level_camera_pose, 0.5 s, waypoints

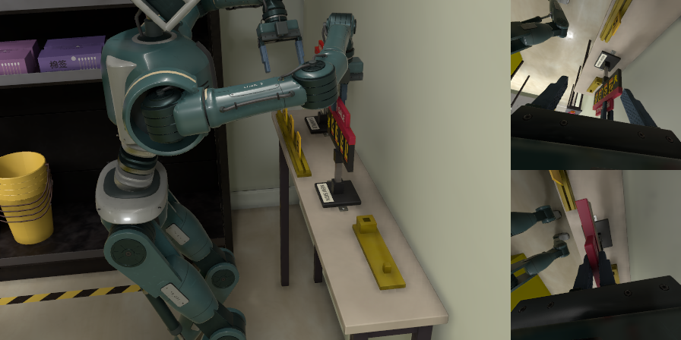R 195 638 1442, 0 100 0, 99 0 12, 11. L 64 586 1607, 16 85 -50, 96 -1 29, 90. Base. Camera 1674, -1 50 87, 100 3 0
R549659610500600500599500512011 L516647652516585450596499529090 B500500500

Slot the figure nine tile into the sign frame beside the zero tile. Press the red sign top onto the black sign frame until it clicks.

R549659610500600500599500512026 B499501500
